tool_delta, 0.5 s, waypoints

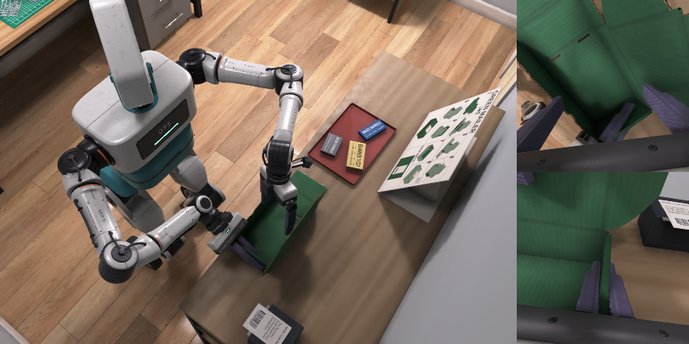R 33 1323 403, 71 49 -51, -59 1 -81, 9. L 81 1226 528, 2 97 -26, 48 -24 -84, 128. Base. Camera 1348, 2 88 48, 100 -2 0

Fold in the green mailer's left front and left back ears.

R499500501501501500491 L557466490509494437500 B500500500
